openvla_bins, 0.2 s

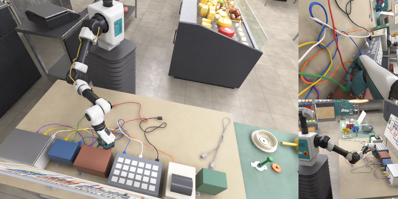R -250 271 899, -37 86 35, 93 35 12, 0, tips 18 39 106, 19 55 108, 7 45 63, -10 43 56, -22 42 51. Base. Camera 910, 7 -65 -75

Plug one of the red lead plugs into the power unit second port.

128 128 128 128 128 128 0 128 128 128 128 128 128 128 128 128 128 128 128 128 128 128 128 128 128
